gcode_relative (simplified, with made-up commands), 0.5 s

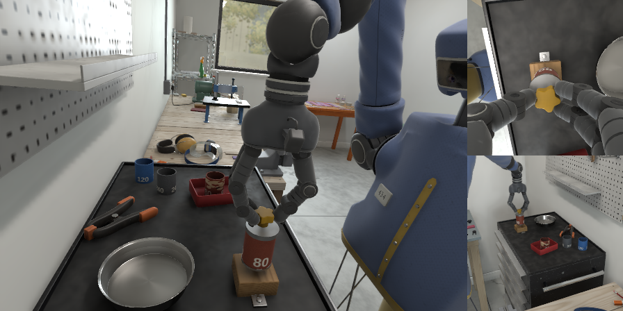R 558 174 153, 0 1 -100, 99 -14 0, 23, tips 0 -23 177, 15 21 179, -15 23 179. Camera 685 535 385, -16 -92 -36, -99 13 10

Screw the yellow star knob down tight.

G91 G1 X0.6 Y1.0 Z-0.9 A-0.6 B0.3 C-39.8 S5.6
M100 (thumb) 0.0 19.0 -7.1
M100 (index) 0.0 -15.7 -4.9
M100 (middle) 0.0 -16.3 -4.6
